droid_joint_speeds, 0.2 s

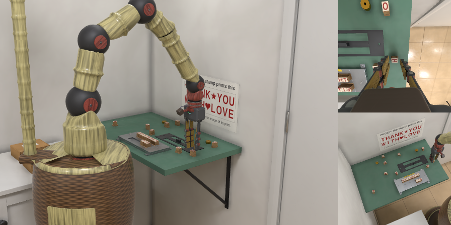R joints 51 13 38 95 1 34 -5, 359 -402 55, 0 1 -100, -73 -68 0, 34. Torso joints 257. Camera -1448 -416 723, 96 7 -28, 7 -100 1

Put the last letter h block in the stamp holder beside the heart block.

[0.00, 0.03, 0.01, -0.01, 0.00, -0.03, 0.00, 0.74, 0.000]
